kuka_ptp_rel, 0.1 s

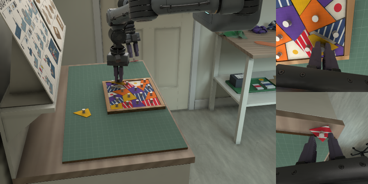R joints 74 85 -101 106 -65 10 -3, 311 -436 893, -12 29 -95, -93 -37 0, 30. L joints 87 -6 -109 76 -71 1 66, 439 -81 909, 0 0 -100, 95 -30 0, 10. Torso joints 474. Base. Camera 574 1246 1499, -15 -88 -44, -99 17 -1

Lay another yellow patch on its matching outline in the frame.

R: PTP_REL {A1 -0.40, A2 -0.37, A3 -0.21, A4 -0.49, A5 0.57, A6 -0.01, A7 -0.28}
L: PTP_REL {A1 -0.50, A2 -0.14, A3 -0.32, A4 -0.45, A5 0.36, A6 -0.29, A7 -0.25}
L: GRIP(0.0)
